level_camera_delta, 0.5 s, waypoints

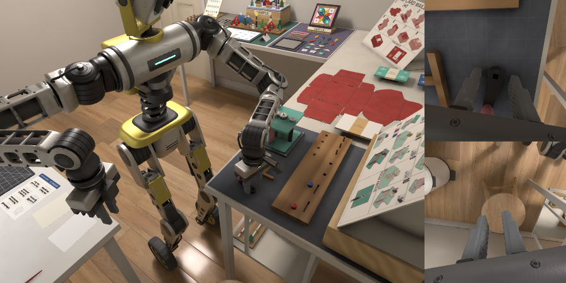R -284 521 370, 0 100 0, 26 0 97, 20. L 76 687 571, 0 100 0, -78 0 -62, 38. Base. Camera 715, -5 65 76, 100 8 0

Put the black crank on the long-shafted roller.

R500500500 L499514500500500500500 B500500500
